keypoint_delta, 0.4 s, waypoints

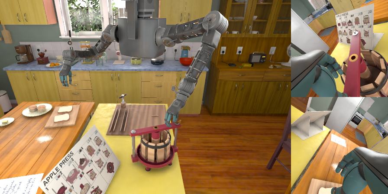R -573 490 1240, 0 100 -1, -15 -1 -99, 36, tips 15 22 124, 24 72 126, 6 72 125, -10 40 66. L 148 573 853, -1 100 -1, 64 2 77, 43, tips 12 -18 124, 24 -76 125, 7 -76 126, -10 -40 66. Base. Camera 1692, 0 44 90, 100 0 0

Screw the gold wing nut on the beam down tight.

R500500500501500505499500496t500500500i500500500m500500500r500500500 L526501519488500502513500496t504498500m500500500r500500500 B500500500
